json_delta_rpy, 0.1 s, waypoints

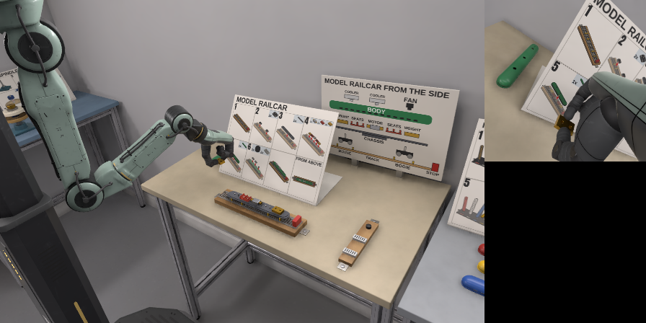R 484 -119 90, 5 -1 -100, 98 -18 5, 7, tips 22 37 129, 24 72 131, 8 54 76, -13 52 67. Base. Camera -256 -928 723, 62 60 -51, 64 -76 -12

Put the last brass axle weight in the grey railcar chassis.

{"arm": {"position": {"x": -42.3, "y": -74.2, "z": -10.0}, "rotation": {"roll": -0.4, "pitch": 0.3, "yaw": 5.2}, "grip": 0.00, "thumb": {"thumb_x": -0.5, "thumb_y": 5.0, "thumb_z": -2.0}, "index": {"index_x": 1.0, "index_y": -5.0, "index_z": -2.2}, "middle": {"middle_x": 0.0, "middle_y": -0.8, "middle_z": 0.5}, "ring": {"ring_x": 0.0, "ring_y": 0.0, "ring_z": -0.1}}, "base": {"forward": 0.6, "left": 0.0, "turn_left": 0.0}}
